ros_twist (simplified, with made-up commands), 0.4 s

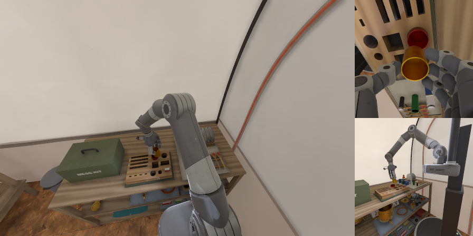R 597 152 179, -6 -13 -99, 93 -37 0, 46, tips 0 -34 176, 30 28 177, 0 36 179, -30 28 177. Base. Camera 22 133 960, 74 -21 -64, -27 -96 0

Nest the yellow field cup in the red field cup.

twist: {linear: {x: 0.038, y: 0.051, z: -0.051}, angular: {x: -0.02, y: 0.01, z: 0.00}}
gripper: {position: 0.031}
thumb: {thumb_x: 0.000, thumb_y: 0.003, thumb_z: -0.001}
index: {index_x: 0.000, index_y: 0.000, index_z: 0.000}
middle: {middle_x: 0.000, middle_y: 0.004, middle_z: 0.000}
ring: {ring_x: 0.000, ring_y: 0.000, ring_z: 0.000}
cmd_vel: {linear: {x: 0.000, y: 0.000}, angular: {z: 0.000}}
